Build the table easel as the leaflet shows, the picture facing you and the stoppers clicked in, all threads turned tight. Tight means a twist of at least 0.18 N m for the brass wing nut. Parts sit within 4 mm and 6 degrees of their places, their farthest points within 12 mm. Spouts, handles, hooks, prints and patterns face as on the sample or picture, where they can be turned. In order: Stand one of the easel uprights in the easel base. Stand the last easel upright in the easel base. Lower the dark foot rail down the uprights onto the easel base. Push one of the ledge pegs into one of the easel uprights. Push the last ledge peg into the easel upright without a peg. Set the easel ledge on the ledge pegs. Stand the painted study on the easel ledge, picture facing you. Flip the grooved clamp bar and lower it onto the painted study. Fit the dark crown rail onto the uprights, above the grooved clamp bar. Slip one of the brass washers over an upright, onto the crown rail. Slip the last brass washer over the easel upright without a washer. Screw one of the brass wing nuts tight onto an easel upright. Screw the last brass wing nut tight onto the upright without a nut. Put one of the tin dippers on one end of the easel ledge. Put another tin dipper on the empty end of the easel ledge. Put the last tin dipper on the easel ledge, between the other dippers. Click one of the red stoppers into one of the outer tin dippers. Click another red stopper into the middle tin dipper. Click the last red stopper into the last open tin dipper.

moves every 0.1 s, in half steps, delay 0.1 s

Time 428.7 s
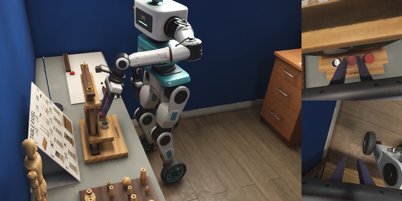C533 R484818751500600500547500412036e510683774 L452693522464593489473501596032e549620542

L504526498502498497500e493500500
L506536499502498494500e486502499
L507540498502500494500
L507544498503500492500
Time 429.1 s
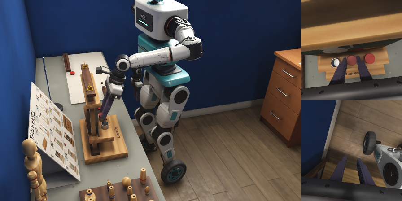C533 R484818751500600499547500412036e510683773 L452694522464592488472501596032e549620542

L507544498503500492500
hold
L507536498
L506532499
L506526499501500496500
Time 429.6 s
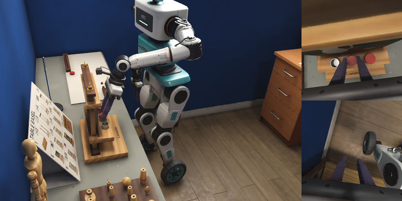C533 R484818751500600499547500412036e510683773 L452695522464593489472500596032e549620542

L503518500
L501508498501500498500
L500500500
L500494500500500500500
